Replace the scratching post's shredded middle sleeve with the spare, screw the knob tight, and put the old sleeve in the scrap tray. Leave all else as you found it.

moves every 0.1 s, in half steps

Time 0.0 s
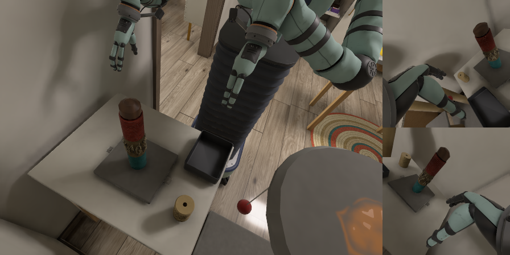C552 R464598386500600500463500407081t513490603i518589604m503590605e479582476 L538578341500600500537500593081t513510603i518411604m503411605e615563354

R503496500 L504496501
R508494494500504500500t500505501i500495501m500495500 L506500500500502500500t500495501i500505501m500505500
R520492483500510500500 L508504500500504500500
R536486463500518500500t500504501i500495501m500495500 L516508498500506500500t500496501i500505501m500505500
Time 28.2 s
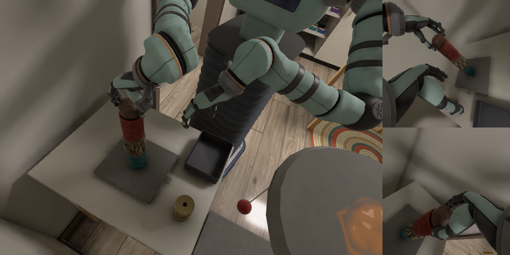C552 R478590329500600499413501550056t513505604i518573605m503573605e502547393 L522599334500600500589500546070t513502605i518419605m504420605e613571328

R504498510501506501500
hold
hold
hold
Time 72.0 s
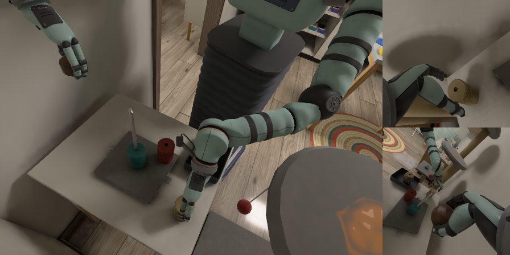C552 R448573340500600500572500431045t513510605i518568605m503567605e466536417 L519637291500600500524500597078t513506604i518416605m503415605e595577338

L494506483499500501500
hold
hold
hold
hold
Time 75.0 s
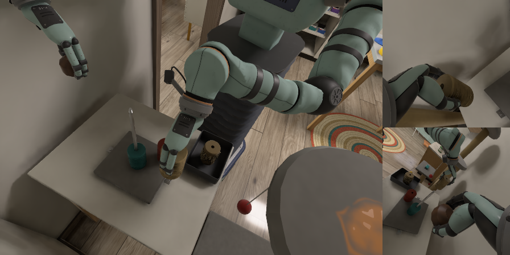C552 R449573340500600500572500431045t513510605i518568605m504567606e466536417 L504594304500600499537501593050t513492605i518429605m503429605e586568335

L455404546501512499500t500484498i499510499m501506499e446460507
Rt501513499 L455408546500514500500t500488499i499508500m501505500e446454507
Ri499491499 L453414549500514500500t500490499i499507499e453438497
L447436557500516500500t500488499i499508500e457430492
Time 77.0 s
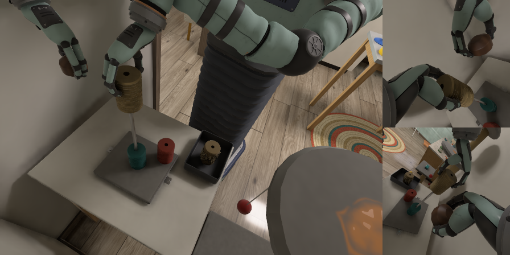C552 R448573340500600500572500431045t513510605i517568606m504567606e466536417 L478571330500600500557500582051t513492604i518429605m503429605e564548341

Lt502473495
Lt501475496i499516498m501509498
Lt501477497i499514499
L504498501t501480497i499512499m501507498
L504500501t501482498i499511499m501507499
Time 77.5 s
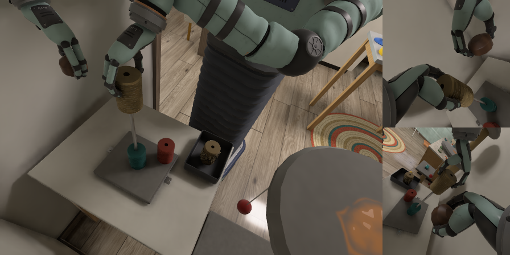C552 R448573340500600500572500431045t513510605i517568606m504567606e466536417 L478571329500600500557500582051t513492605i518429605m503429605e564548341

L503506500t501483498
L503512500t501482498
L503514500t501480498i499512499
L503512500t501478497i499514499m501508499
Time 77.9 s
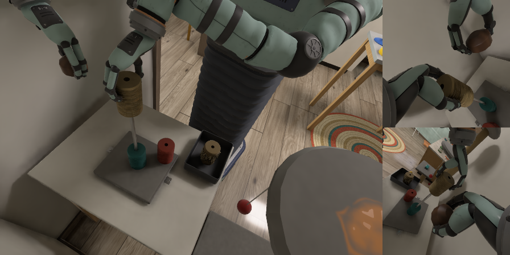C552 R448573340500600500572500431045t513510605i517568606m504567606e466536417 L478574329500600500557500582051t513493605i518429605m503429605e564550342

L504508501t501473495i499517498m501510498
L504504501t502471495i499518498
L504500501
Lt502472495
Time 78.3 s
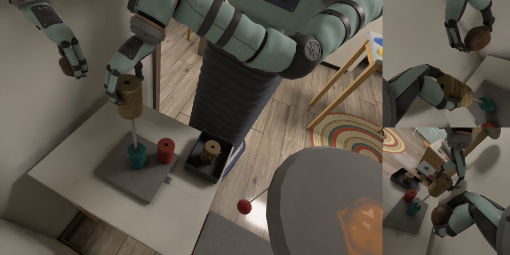C552 R448573340500600500572500431045t513510605i517568606m504567606e466536417 L478576329500600500557500582051t513492605i518429605m503429605e565551342

Lt502474495i499517498
Lt502476496i499515498m501509498
Lt501478497i499514499
L503500500t501479497i499513499m501508499
L501506501t501480497
L503516503t501481497m501507499
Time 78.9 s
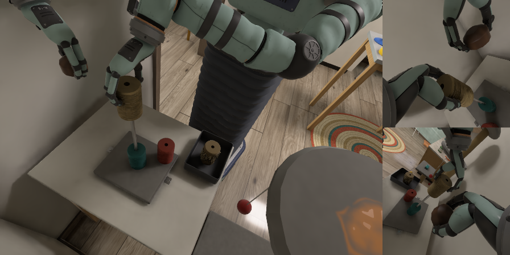C552 R448573340500600500572500431045t513510605i517568606m504567606e466536417 L478577329500600500557500582051t513492605i518429605m504429605e565551342

L503528503
L504538501503500503500t501479497m501508499
L506542500507498510500
L507542501512498517500t501478497i499514499
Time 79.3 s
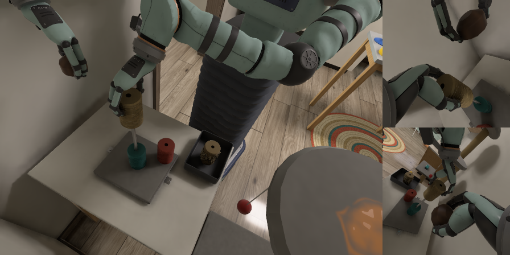C552 R448573340500600500572500431045t513510605i517568606m504567606e466536417 L478587329495600503556500583051t513493604i518429605m504429605e567555342

L507542498516498524500
L508544497517498528500
L510546498519498529500
L508546500519498529500t503477497
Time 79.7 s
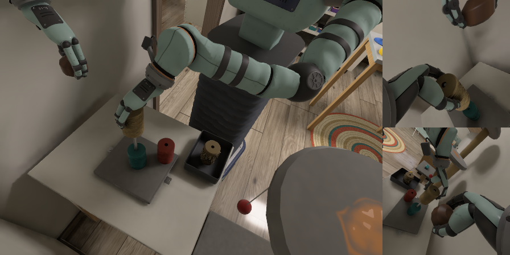C552 R449573340500600500572500431045t513510605i517568606m504567606e466536417 L478596329478596515555500583051t512492604i517429605m504429605e576565340

L507548498519498529500i499515499m500509499e542534494
L507552498517498525500t503476497
L506560500512498517500t503476496i499515498
Rt502514498i500490498m500496499 L504564501507496510500t502475496i499516498
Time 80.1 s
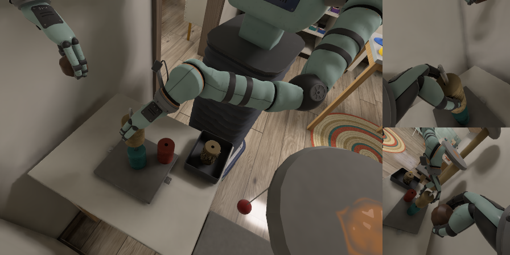C552 R449573340500600500572500431045t513510605i517568606m504567606e466536417 L479610329461589525554500584051t513492604i517429606m503429605e583572341

L504566501t502473496i500517498m501510499
L504558501501498501500
L503540503t502474496m501509499
L503524503
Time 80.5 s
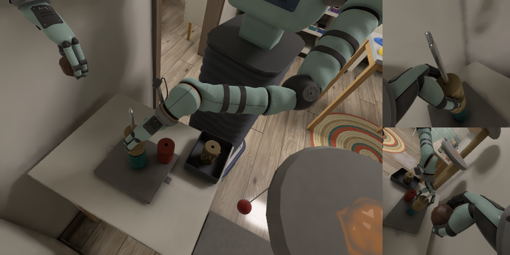C552 R448573340500600500572500431045t514510605i517568605m503567606e466536417 L479621329460588525553500585051t513492605i518429606m504429605e583576344

L503512503t502476496i499515498
L504506501
hold
L503500500500498500500
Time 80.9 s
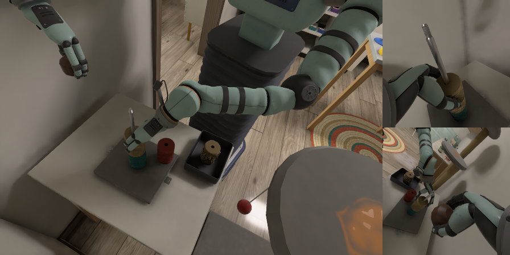C552 R449573340500600500572500431045t514510605i517568605m503567606e466536417 L479623329459588525553500585051t513492605i518429606m504429605e583576345

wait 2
Lt501488499i499507499m500504499
L501498501t500499500i500499500m500500501
L501496501t500501500m500499500
L504494501t500501500i500499500m500498500
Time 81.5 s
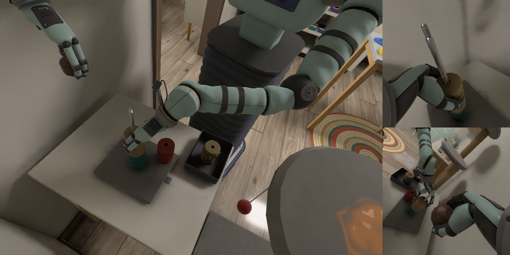C552 R449573340500600500572500431045t514510605i517568605m503567606e466536416 L479623329459588525552500585054t513494605i518427606m504428605e583576345

L511494497t500502500i500498500m500498500
Rt500514498i500491499 L521494490t500502500i500497500m500497500
L535494481t500509500i500491500m500492500
L545494477t500511500i500490500m500489500e541502475
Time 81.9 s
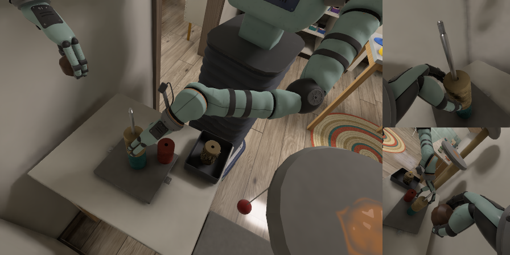C552 R448573340500600500572500431045t513510604i518568605m503567606e466536417 L484622326459588525552500586066t513500605i518421606m504422605e587577343

L551498477499502499500
L548502482497504494500
L538506498493506487500
L529512517488508483500
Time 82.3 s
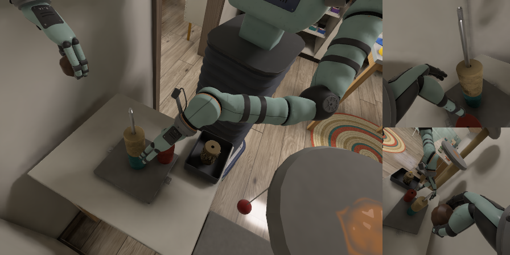C552 R449573340500600500572500431045t513510604i518568605m503567606e466536417 L493624324466591522555500584079t513507604i518415605m504415605e595578339

L523518528485510478500
L520520534483512475500
L519520535483512475500
L518520536481512476500
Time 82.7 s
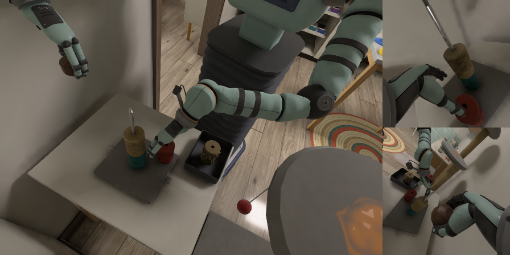C552 R448573340500600500572500431045t513510604i518568605m503567606e466536416 L498629331484598512562500579079t513507604i518415606m504415605e595579341

L518520534481512476500
L517518531483510478500
L513512524487506485500
L507506515493504490500
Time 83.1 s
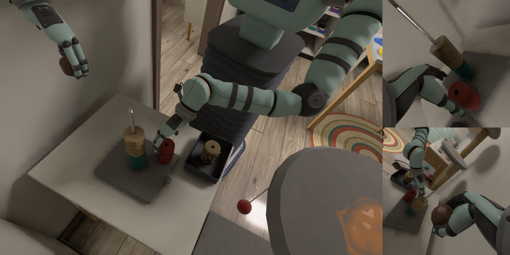C552 R449573340500600500572500431045t513510604i518568605m503567606e466536416 L501633336499600501567500575079t513507604i518415606m504415605e592581344

L504502510e493494499
L503500503499502499500
L503498500
hold
hold
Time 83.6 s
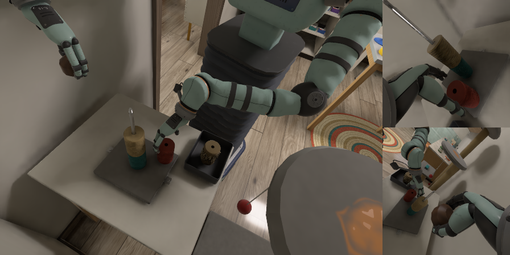C552 R449573340500600500572500431045t513510604i518568605m503567606e466536416 L501634336500600500568500574079t513507604i518415606m504415605e592580344

hold
hold
L501496501
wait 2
L500514500t500497500i500502500m499504500
L500530500t500492500i500508500m499509500
L501538501t500488500i500511500m500513501
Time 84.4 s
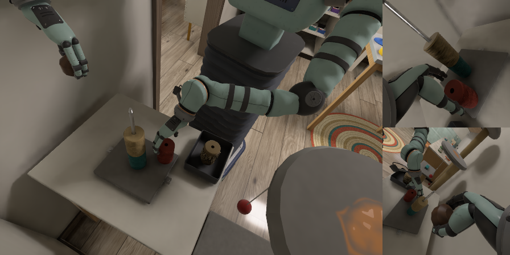C552 R449573340500600500572500431045t513510604i518568605m503567606e466536416 L501637336500600500568500574072t513503605i518419606m503419605e591581345

L501538501t500489500i500510500m500513501
L501530501t499491500i500509500m500505500
L503520500t499496500i500504500
L504512501t500495500m500503499
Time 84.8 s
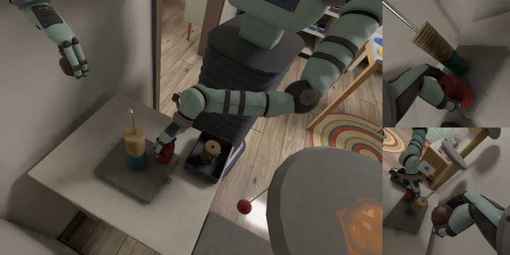C552 R449573340500600500572500431045t513510604i518568605m503567606e466536416 L501644336500600500568500574054t513494605i518428606m503428605e589582347

Lt501480498i499511499m500508499
L501500501t503466493i499521497m500513498
Lt503462490i499524496m501515497
L503500500500498500500t504462489i499525495m501516497
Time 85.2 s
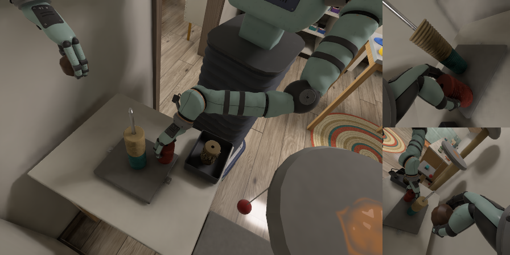C552 R449573340500600500572500431045t513510604i518568605m503567606e466536416 L501645336500600500568500574050t512492605i518429605m503429605e589582348

L503496500t504464490m501515497
L501482501500500500500t503468493i499521497m500514498
L501464501t502474495i499517498m500511498
L503434500t501481497i500512499m501508499e507486479
